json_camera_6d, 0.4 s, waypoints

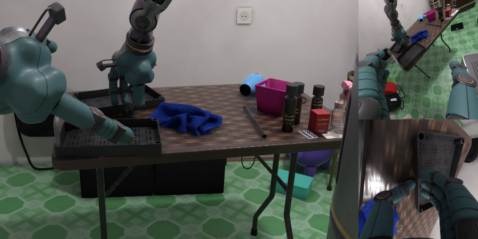R -174 -58 1413, -23 68 70, -40 -72 57, 16, tips 0 -24 231, 37 20 234, 0 21 234, -37 20 235. L -189 -44 771, 29 11 95, 75 59 -30, 202, tips 0 120 232, 37 -117 234, 0 -117 234, -37 -117 234. Camera 511, 1 -93 -37
{"right": {"position": [-0.174, -0.058, 1.413], "rotation": [-0.889, 0.151, -0.433, -0.398, -0.721, 0.567], "gripper": 0.016, "thumb": [0.000, -0.024, 0.231], "index": [0.037, 0.020, 0.234], "middle": [0.000, 0.021, 0.234], "ring": [-0.037, 0.020, 0.235]}, "left": {"position": [-0.189, -0.044, 0.771], "rotation": [0.599, -0.796, -0.088, 0.746, 0.595, -0.299], "gripper": 0.202, "thumb": [0.000, 0.120, 0.232], "index": [0.037, -0.117, 0.234], "middle": [0.000, -0.117, 0.234], "ring": [-0.037, -0.117, 0.234]}}

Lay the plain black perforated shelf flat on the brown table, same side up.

{"right": {"position": [-0.173, -0.073, 1.406], "rotation": [-0.889, 0.150, -0.432, -0.398, -0.720, 0.569], "gripper": 0.047, "thumb": [0.000, -0.046, 0.233], "index": [0.037, 0.033, 0.234], "middle": [0.000, 0.034, 0.234], "ring": [-0.037, 0.034, 0.235]}, "left": {"position": [-0.189, -0.044, 0.771], "rotation": [0.600, -0.795, -0.088, 0.746, 0.596, -0.299], "gripper": 0.202, "thumb": [0.000, 0.120, 0.232], "index": [0.037, -0.117, 0.234], "middle": [0.000, -0.117, 0.234], "ring": [-0.037, -0.117, 0.234]}}
